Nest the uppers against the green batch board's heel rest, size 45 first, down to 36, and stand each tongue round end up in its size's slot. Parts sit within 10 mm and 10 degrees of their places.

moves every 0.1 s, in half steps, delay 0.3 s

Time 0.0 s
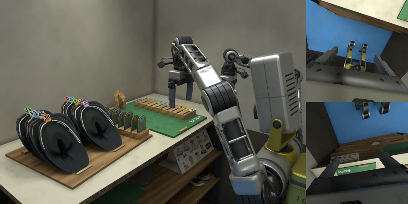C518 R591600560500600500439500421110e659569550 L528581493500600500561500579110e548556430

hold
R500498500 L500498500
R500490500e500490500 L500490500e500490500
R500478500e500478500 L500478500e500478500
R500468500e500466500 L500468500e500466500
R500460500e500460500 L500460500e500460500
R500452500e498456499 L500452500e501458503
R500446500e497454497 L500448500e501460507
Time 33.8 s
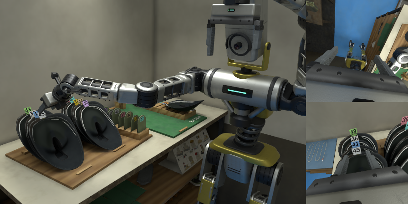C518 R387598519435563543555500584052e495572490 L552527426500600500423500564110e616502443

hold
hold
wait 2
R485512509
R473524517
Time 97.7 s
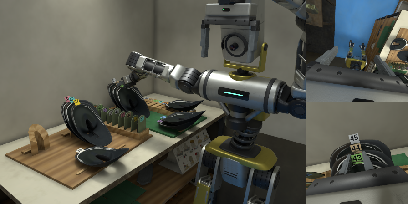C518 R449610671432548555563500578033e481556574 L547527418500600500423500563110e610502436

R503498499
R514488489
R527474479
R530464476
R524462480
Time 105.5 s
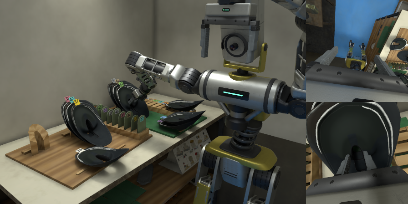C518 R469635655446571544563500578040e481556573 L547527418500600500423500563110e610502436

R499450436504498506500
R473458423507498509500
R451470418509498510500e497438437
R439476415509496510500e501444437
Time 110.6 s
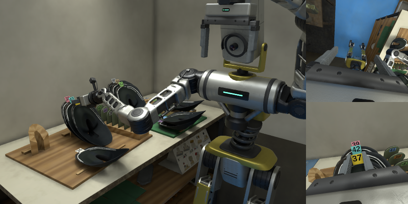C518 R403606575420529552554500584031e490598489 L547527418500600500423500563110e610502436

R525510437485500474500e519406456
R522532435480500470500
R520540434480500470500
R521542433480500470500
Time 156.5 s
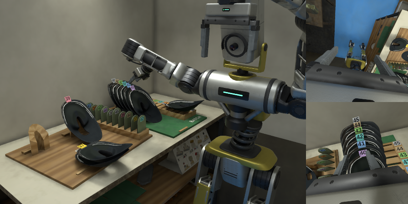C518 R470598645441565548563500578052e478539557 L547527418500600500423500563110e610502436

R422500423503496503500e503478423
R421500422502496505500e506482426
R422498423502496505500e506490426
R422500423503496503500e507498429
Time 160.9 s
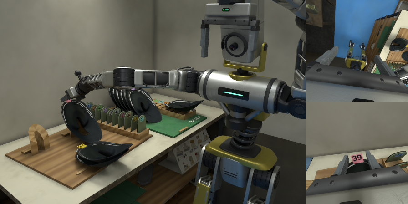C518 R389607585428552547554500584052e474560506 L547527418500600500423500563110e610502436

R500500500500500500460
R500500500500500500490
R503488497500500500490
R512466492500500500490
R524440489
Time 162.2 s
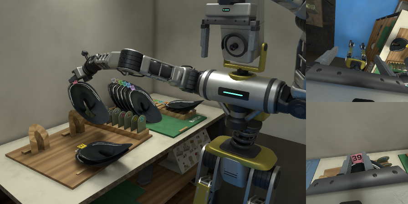C518 R401580586429553547555500584031e481541502 L547527418500600500423500563110e610502436

R588502569499504497500e498478534
R590506570499504497500e495482541
R590508568e493484547
R589510567499504497500e492486553
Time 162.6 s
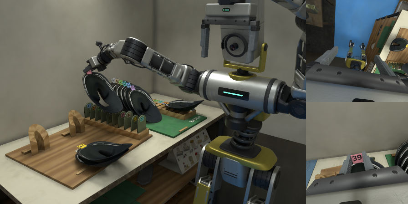C518 R415572597430554547556500583031e483533507 L547527418500600500423500563110e610502436

R589512567e493486560
R589516567499504497500e495490567
R589518567497504497500
R585528565
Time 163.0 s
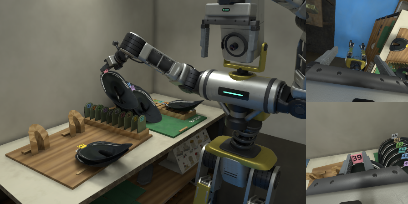C518 R437574614433555549558500581031e482529517 L547527418500600500423500563110e610502436

R582540562498504499500
R578552560
R574562556499504497500
R566572553
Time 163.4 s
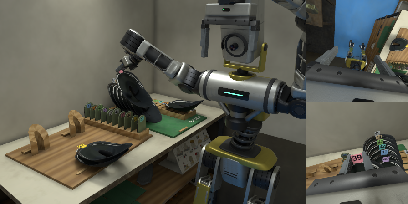C518 R456578628435557549560500580031e480528533 L547527418500600500423500563110e610502436

R559576550499502497500e504538587
R543572543
R521562533500502500500
R504548521500502500500
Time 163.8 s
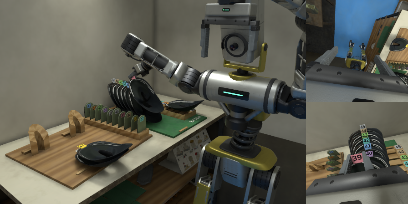C518 R472591641436558550562500578031e479534551 L547527418500600500423500563110e610502436

R497532512
R498516506
hold
R500500500
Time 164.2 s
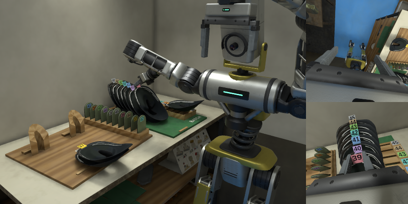C518 R477605648437559551563500578031e480541564 L547527418500600500423500563110e610502436

hold
hold
R500500500
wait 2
R497510503
R493520506
R493522506
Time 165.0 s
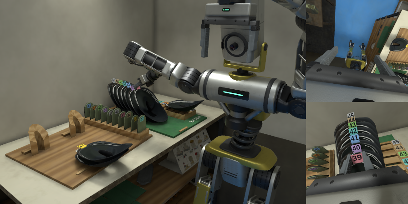C518 R477607649437559551563500578031e480543565 L547527418500600500423500563110e610502436

R494516504
R497510503
R498506504
R499504502
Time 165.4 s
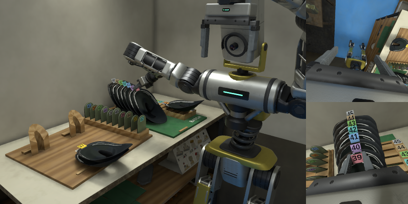C518 R476610650437559551563500578031e480544566 L547527418500600500423500563110e610502436

R499504502500500500521
hold
hold
hold
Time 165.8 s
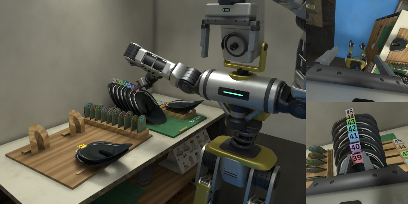C518 R475611650437559551563500578031e480545567 L547527418500600500423500563110e610502436

R502496496
R514484489
R524468480
R527460477
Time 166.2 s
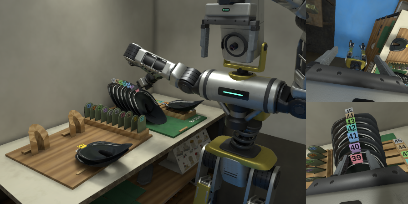C518 R475612651437559551563500578052e480545567 L547527418500600500423500563110e610502436

R523458482
R516466487
R508480492
R503492497
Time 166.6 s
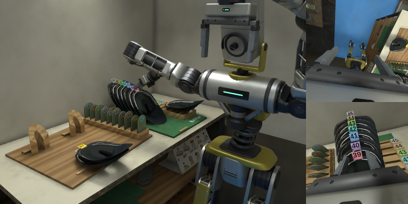C518 R479606647437559551563500578052e480542564 L547527418500600500423500563110e610502436

hold
R500500500
hold
hold
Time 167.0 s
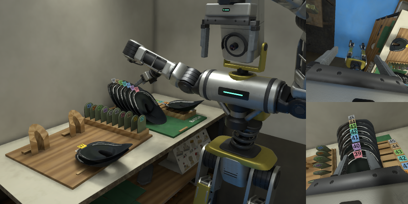C518 R482601645437559551563500578052e479540562 L547527418500600500423500563110e610502436

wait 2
R510516491499500497488
R521534483497500497500
R531550474495500496500
R537562470494500493500
R543570466495500491500
R545576463495500491500e509524530
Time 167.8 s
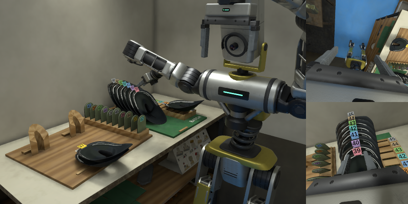C518 R484605643438561550563500578040e479541563 L547527418500600500423500563110e610502436

R545578463492500492500
R540578467492500492500
R524572480494500493500
R507562494
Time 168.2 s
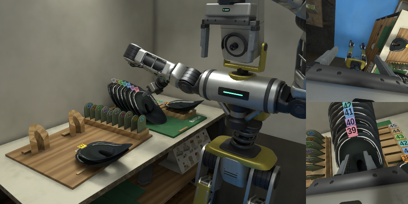C518 R492617637441565548563499578040e480546567 L547527418500600500423500563110e610502436

R497544503499500497500
R492528508499500497500
R488512508
R490504509
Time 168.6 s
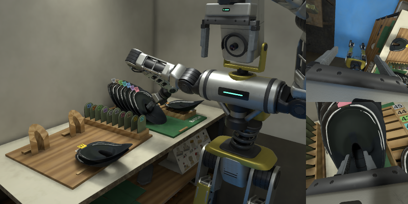C518 R498635632444570545563500578040e481553574 L547527418500600500423500563110e610502436

R490496509
R486494511
R487492510
R488494508
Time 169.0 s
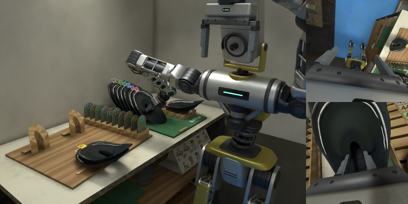C518 R497638633445571545563499578040e482554575 L547527418500600500423500563110e610502436

R487494510
R484492511
R485494509
R488494508
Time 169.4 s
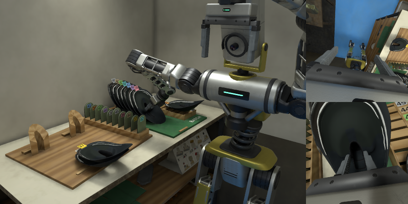C518 R496637634446571545563499578040e481553574 L547527418500600500423500563110e610502436

R487492510
R488494508
R488494508501500503500
R487494510
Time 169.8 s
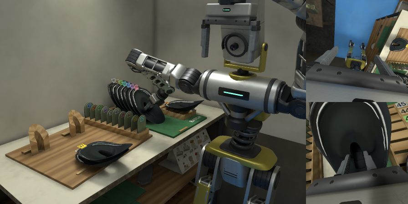C518 R495636635446571545563499578040e481553573 L547527418500600500423500563110e610502436

hold
hold
hold
hold
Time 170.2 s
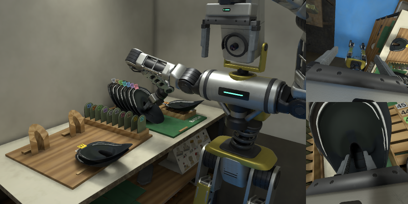C518 R494635635446572544563500578040e481552573 L547527418500600500423500563110e610502436

hold
R491500507
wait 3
R493500506
R496500505
hold
R497500503500500500500
hold
R499500502
hold
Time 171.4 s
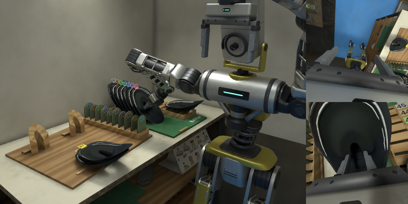C518 R494635635445571544563500578040e481552573 L547527418500600500423500563110e610502436

hold
hold
R500498500
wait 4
R503500499
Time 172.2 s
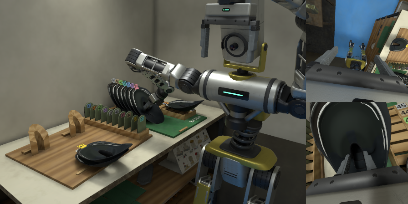C518 R494635635445571544563500578040e481552573 L547527418500600500423500563110e610502436

hold
hold
hold
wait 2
R501498498
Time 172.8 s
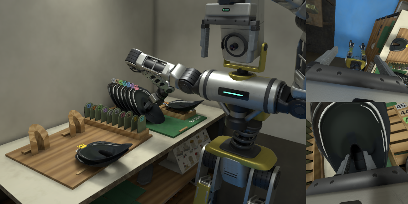C518 R494635635445571544563500578040e481552573 L547527418500600500423500563110e610502436

hold
hold
hold
R502500501
R503498499
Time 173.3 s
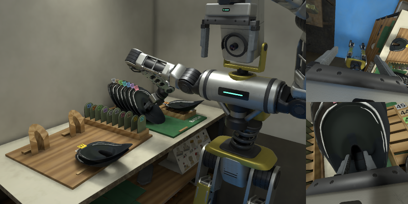C518 R494635635445571544563500578040e481552573 L547527418500600500423500563110e610502436

R503498497
R504494495
R516480489
R531466485497500497500
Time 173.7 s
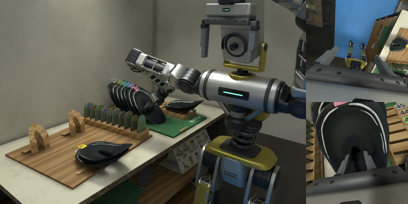C518 R495635635445571544563500578040e481552573 L547527418500600500423500563110e610502436

R544460499491500490500
R552462525485500480500
R549478552479500473500
R544492569477500473500
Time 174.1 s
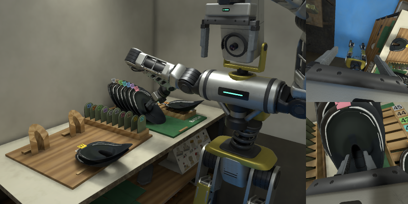C518 R498631633446572544563500578040e481551572 L547527418500600500423500563110e610502436

R541496577475500472500
R538496578476500470512
R538498578478500471500
R539498576478500471500
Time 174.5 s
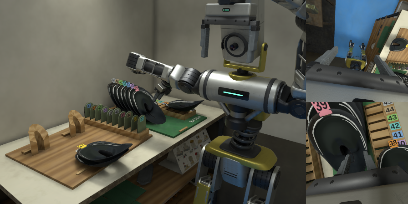C518 R508625642460585533563500578040e482557576 L547527418500600500423500563110e610502436

R537502571477500473500
R534506567479500473500
R530518557483500479500
R522530545489500486500
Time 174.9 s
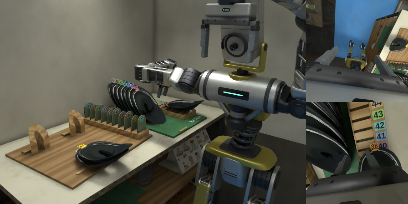C518 R517624659481597516563500578052e491573588 L547527418500600500423500563110e610502436

R512530527494500493500
R503524514499500497500
R497514507
hold
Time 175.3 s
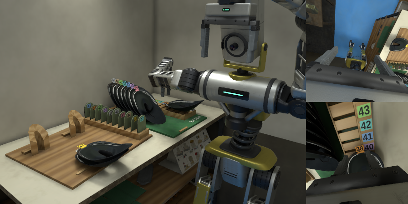C518 R524628671498600502563500578052e510582600 L547527418500600500423500563110e610502436

R497500501
hold
hold
hold
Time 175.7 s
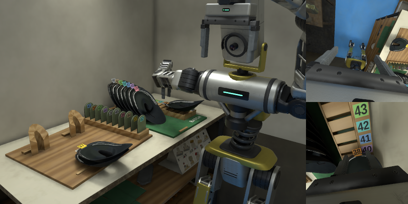C518 R525632673499600501563500578052e514582601 L547527418500600500423500563110e610502436

hold
R501518498
R501538498501500503500
R501544498
R500538500502500501500
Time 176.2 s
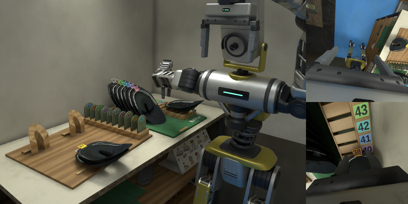C518 R524631673499600501563500578052e513582601 L547527418500600500423500563110e610502436

R498530499
R498520499
hold
hold
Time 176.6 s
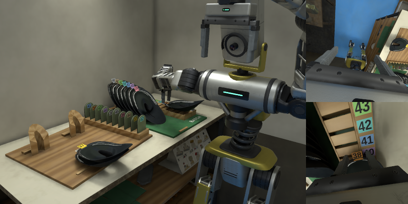C518 R524640672498600502563500578052e513585600 L547527418500600500423500563110e610502436

R500500500500500500460
R500500500500500500460
R500500500500500500460
R500500500500500500490
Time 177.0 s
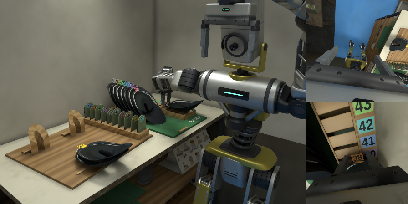C518 R524642672498600502563500578052e513586600 L547527418500600500423500563110e610502436

R503496499500500500490
R508478492499500502490
R511458485501500503500e480496491
R506438476506500507500
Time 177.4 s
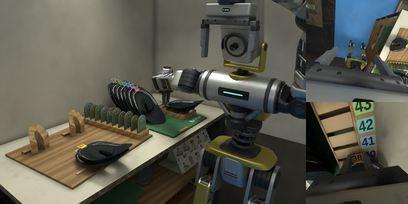C518 R524642672498600502563500578031e513586600 L547527418500600500423500563110e610502436

R492430468510500511500
R470436463516500518500
R451448461520500524500
R442456462521500527500
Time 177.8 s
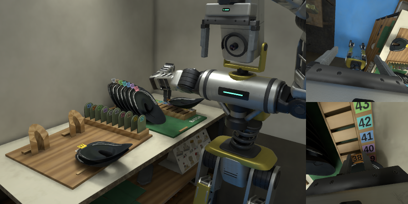C518 R526634669495600504563500578031e508585598 L547527418500600500423500563110e610502436

R442458464521498527500
R442458464520498528500
R442456464520500528500
R442456464521500527500
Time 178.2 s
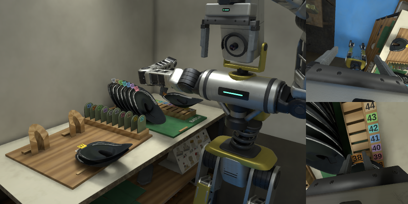C518 R517622661478596519563499578031e493575589 L547527418500600500423500563110e610502436

R442456464521500527500
R442456464523500527500
R442456464523500527500
R443460464521500527500
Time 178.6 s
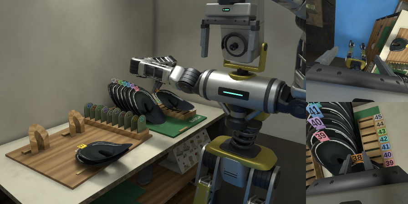C518 R504613654459585534563500578031e483560578 L547527418500600500423500563110e610502436

R446468470519500526500
R452492481514500519500
R461514494508498512500
R475522502504498506500
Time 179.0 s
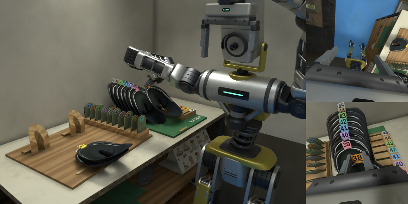C518 R492603646443567547563499578031e479547566 L547527418500600500423500563110e610502436

R487518505503500503500
R495510502
hold
hold
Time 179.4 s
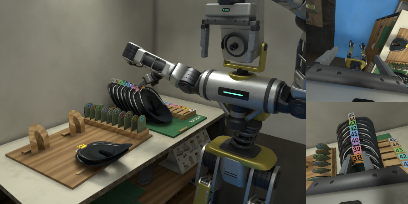C518 R483604644436557551563500578031e479544563 L547527418500600500423500563110e610502436

hold
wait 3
R498512504499500497500
R496524505
R496526505499500497500
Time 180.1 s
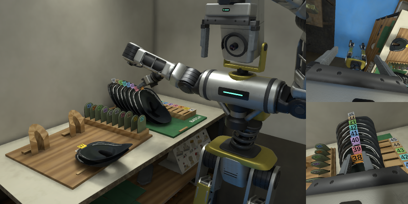C518 R483606644436556552563500578031e479544563 L547527418500600500423500563110e610502436

R496520505498502499500
R498514504498502499500
R499508502
hold
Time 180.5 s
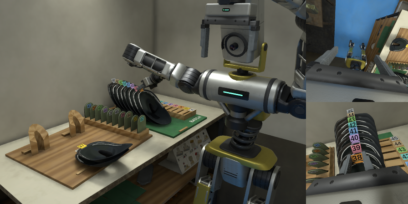C518 R482609645437558551563500578031e479545565 L547527418500600500423500563110e610502436

R500502500500500500521
hold
hold
hold
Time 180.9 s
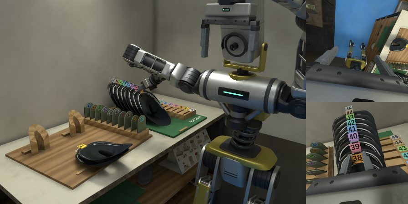C518 R482611645437558552563500577031e479546565 L547527418500600500423500563110e610502436

R501496498
R512484488
R524470480
R527460477
